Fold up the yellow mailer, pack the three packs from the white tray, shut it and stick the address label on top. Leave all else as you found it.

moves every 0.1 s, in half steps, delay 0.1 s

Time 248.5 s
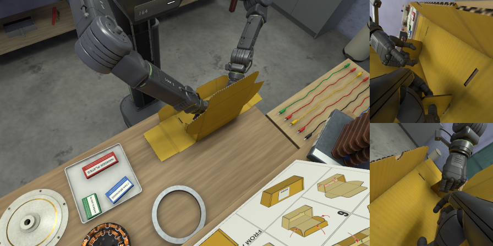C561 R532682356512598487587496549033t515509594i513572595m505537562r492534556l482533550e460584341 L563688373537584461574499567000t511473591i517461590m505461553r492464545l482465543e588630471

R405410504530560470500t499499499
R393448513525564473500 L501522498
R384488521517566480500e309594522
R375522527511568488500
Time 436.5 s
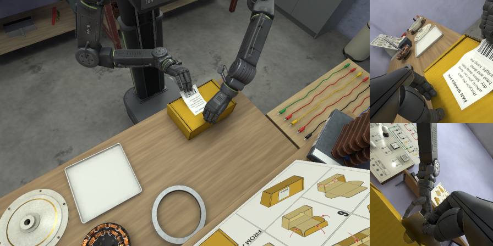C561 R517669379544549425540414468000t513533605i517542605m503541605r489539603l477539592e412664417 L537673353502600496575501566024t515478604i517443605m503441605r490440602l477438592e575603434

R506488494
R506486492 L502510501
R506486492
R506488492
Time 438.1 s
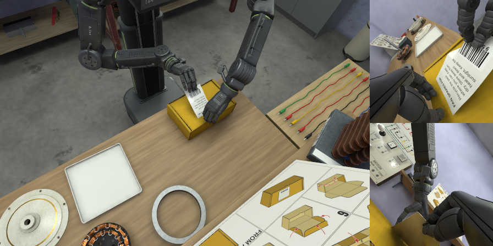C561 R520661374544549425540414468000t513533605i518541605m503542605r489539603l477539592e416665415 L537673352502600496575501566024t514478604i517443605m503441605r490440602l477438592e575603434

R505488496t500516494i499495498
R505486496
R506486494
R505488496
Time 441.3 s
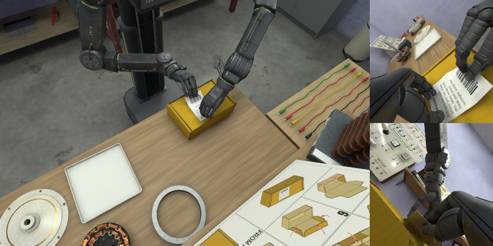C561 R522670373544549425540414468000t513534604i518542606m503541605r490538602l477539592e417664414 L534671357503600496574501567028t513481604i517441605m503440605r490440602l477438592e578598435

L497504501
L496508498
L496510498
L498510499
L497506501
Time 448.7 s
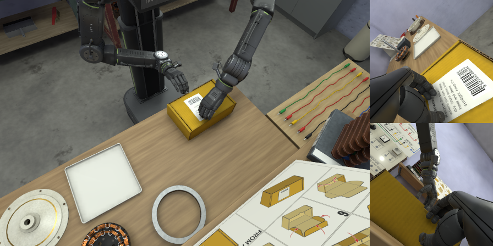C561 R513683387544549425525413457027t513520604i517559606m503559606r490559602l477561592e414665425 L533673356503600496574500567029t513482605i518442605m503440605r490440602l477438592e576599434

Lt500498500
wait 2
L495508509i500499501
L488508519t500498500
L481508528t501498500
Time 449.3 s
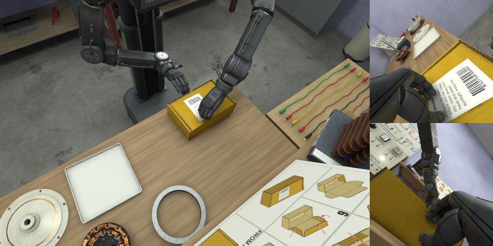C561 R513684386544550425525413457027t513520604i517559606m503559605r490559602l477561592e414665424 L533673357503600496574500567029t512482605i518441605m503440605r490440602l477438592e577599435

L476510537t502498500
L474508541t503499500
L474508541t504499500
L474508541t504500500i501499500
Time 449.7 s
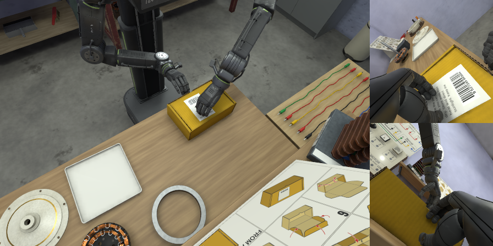C561 R514684386544550425525413457027t513520604i517559606m503559605r490559602l477561592e414665424 L530673361503600495574501567026t511479604i517441605m503440605r490440602l477438592e578596436

L474508541
L474508541t502501501
L474508541t502502501i501499500
L474508541t502503501
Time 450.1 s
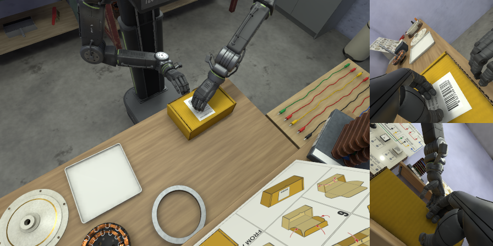C561 R514684386544550425525413457027t513520604i517559606m503559605r490559602l477561592e414665424 L527674367503600495574501567026t513478604i518440605m503440605r490440602l477438592e579592436

L474508541t503504501
L478508533t504504501
R499500502 L485506524t505504501
L493508514t505504500
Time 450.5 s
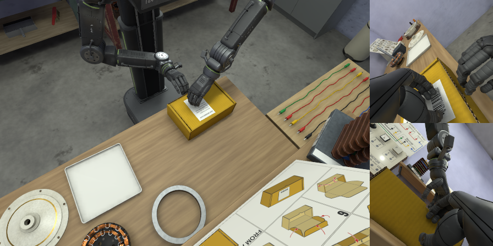C561 R513684386544550425525413457027t513520604i517559606m503559605r490559602l477561592e414665424 L523674372503600495574501567027t511479604i518440605m503440605r490440602l477438592e578587436

L497508510502500501500t506504500i499500500
hold
Lt504504501
hold
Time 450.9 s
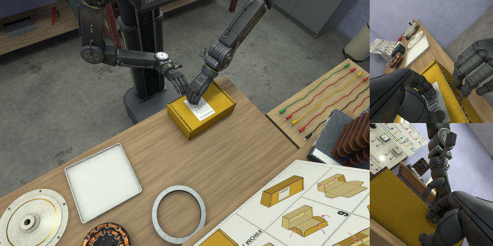C561 R513684386544550425525413457027t513520604i517559606m503559605r490559602l477561592e414665424 L522674373503600496574501567029t514481604i517439605m503440605r490440602l477438592e578586435

hold
L505490491i501501501
L513478475t502503501
L527474440
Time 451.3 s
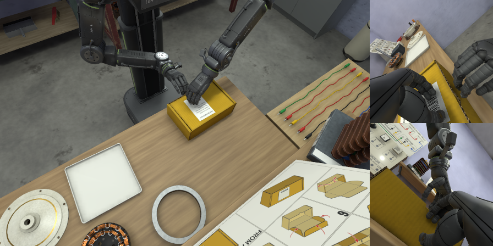C561 R513684386544550425525413457027t513520604i517559606m503559605r490559602l477561592e414665424 L522674373503600496574500567030t515482605i517440605m503440605r490440602l477438592e578586435

L540478412t497498500i500501500
L546490400i500500499
L543500405t497497499
L530516435
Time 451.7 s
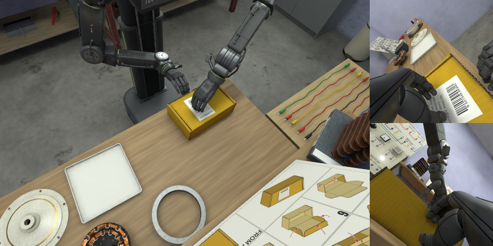C561 R513684386544550425525413457027t513520604i517559606m503559605r490559602l477561592e414665424 L527670361503600497574500567030t514483605i518441606m503440605r490440602l477438592e577594435

L515526467498500499500e477534483
L497524501
L486514522
L477510535
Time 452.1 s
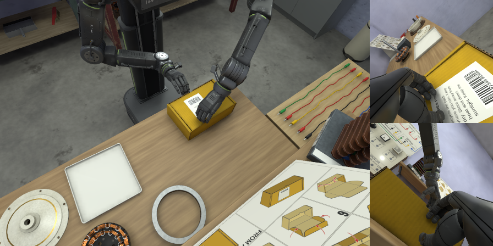C561 R513684386544550425525413457027t513520604i517559606m503559605r490559602l477561592e414666424 L531673353503600497574500567028t512481604i518441605m503440605r490440602l477438592e574601432

L474510541
L473510542t503501501
L472510544t504501501i500499501
L471508546t505501501e510492507
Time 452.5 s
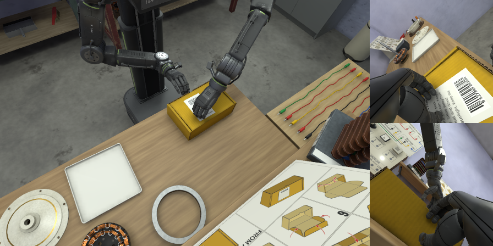C561 R513684386544550425525413457027t513520604i517559606m503559605r490559602l477561592e414666424 L528673358503600496574501567027t510480604i518441605m503440605r490440602l477438592e575598433

L471510546
L469510545t505501500
L469510545t504502500
L471510546
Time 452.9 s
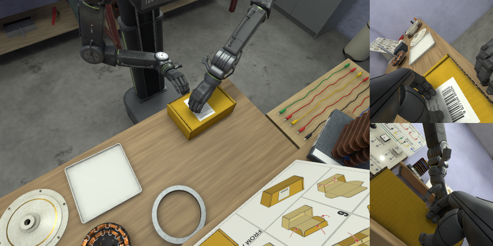C561 R513684386544550425525413457027t513520604i517559606m503559605r490559602l477561592e414666424 L523673364503600495574501567027t512480604i517441605m503440605r490440602l477438592e577595435

L472508544
L479508534t501501501e502496501
hold
Lt500500501i501499500
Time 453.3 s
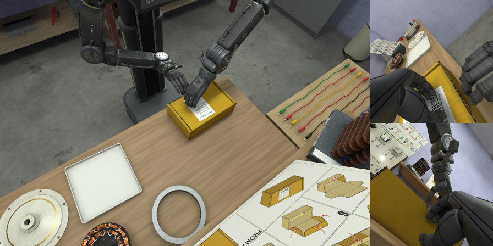C561 R513684386544550425525413457027t513520604i517559606m503559605r490559602l477561592e414665424 L519674370503600495574501567029t514482604i517441605m503440605r490440602l477438592e577591435

Li501499500
hold
hold
hold
Rt500494500i500506499m500506500r500506500l500505500 L498480504t503507500i501494500m500495500r500495500l500495500
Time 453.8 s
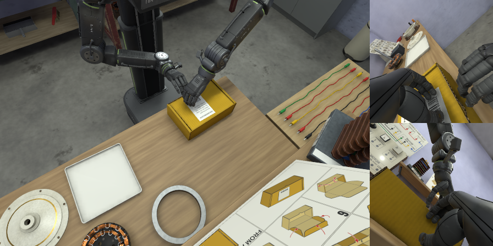C561 R513684386544550425525413457027t513520604i517559606m503559605r490559602l477561592e414665424 L519674371503600496574500567028t511481605i518440605m503440605r490440602l477438592e577591435

R496498503t500488500i500511499m500511500r500511500l500511500 L502454508t504514500i501487500m500489500r500489500l500490500
R486488518t500483501i500516500m500516501r500513500l500515499 L518432525t502519499i500482499m500485500r500486501l500486499
R470476531t500481500i500518500m500518500r500516500l500516497 L538426547t499518499i499483499m500483500r500483501l500485497e543446555
R450456526t500482500i500517500m500518500r500518500l500514495 L558430569t498517499i499486500m500482500r500482500l500486495e556446577
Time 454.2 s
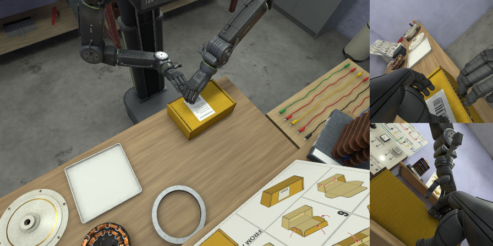C561 R512683387544550425525413457052t512507605i518572606m503572606r490570602l477575592e414665425 L520667373503600496574500567055t515495605i519426605m503428605r490428602l477426591e579588437

R431440506t500485498i500512499m500515499r500517500 L570434585t498513499i499488499m500485500l500489495
R420428485i500507499l500507496 L578436591i500493499m500490500r500491499l500493496
R412420474t500496499i500504499 L581438595r500495500
R409416467e409436458 L583438596e556478634
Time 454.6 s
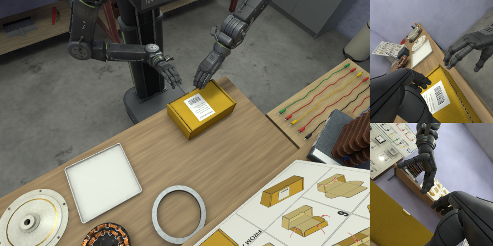C561 R502674388544550426526414457081t512490603i518587605m503589605r490589603l477586587e403661425 L532656386503600495574501567081t513510603i518412604m503411605r490412602l477413586e589580451

R411418467r500501500e413430454 L577440593e545484633
R435440477e440446464 L557456568
R464466488
hold
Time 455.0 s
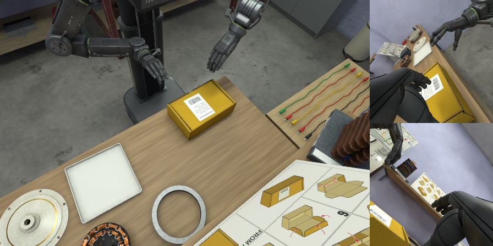C561 R489662384544550426526414457081t512489603i518589604m503589605r490590603l477586587e389651418 L544648399503600495574501567081t513510603i518411604m503410605r490410602l477413585e597577472

hold
hold
hold
L498498504
hold
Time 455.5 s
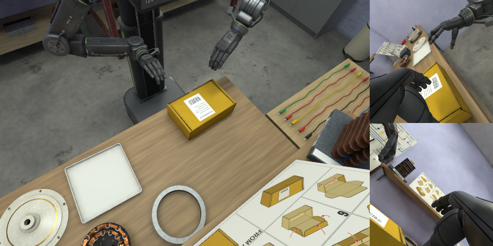C561 R488661383544550425525413457081t512490603i518589604m503589605r490590603l477586587e388649417 L545647399503600496574500567081t513510603i518411604m503410605r490410602l477413585e598577474

R497500501
hold
hold
hold
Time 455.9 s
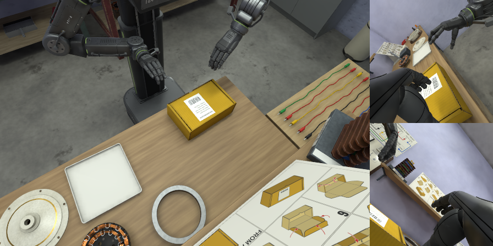C561 R488661383544550425525413457081t512490603i518589604m503589605r490590603l477586587e387649417 L545647400503600496574500567081t513510603i518411604m503410605r490410602l477413585e598577474

R499500502
hold
hold
hold
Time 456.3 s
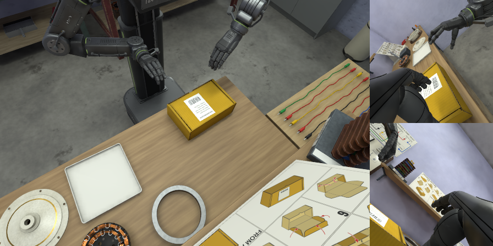C561 R488661383544550425525413457081t512490603i518589604m503589605r490590603l477586587e387649417 L545647400503600496574500567081t513510603i518411604m503410605r490410602l477413585e598577474

hold
hold
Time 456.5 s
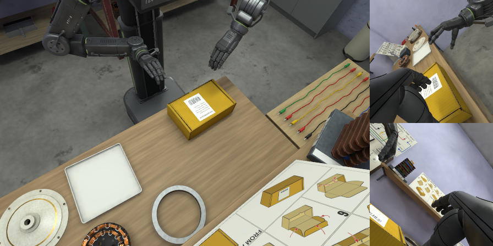C561 R488661383544550425525413457081t512490603i518589604m503589605r490590603l477586587e387649417 L545647400503600496574500567081t513510603i518411604m503410605r490410602l477413585e598577474

hold
hold
hold
hold
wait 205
done
